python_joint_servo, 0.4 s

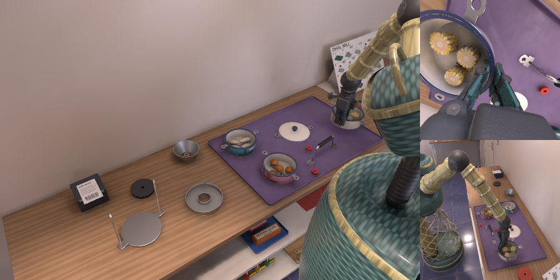R joints 148 37 -33 102 -20 -29 145, 536 -737 97, 1 -7 -100, -9 99 -7, 11. Torso joints 729. Base. Camera -46 583 1087, 59 -49 -65, -65 -76 -3
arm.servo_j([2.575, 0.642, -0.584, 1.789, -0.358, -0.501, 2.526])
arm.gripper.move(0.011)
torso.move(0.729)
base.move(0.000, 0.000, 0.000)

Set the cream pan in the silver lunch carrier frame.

arm.servo_j([2.670, 0.533, -0.564, 1.903, -0.377, -0.526, 2.500])
arm.gripper.move(0.000)
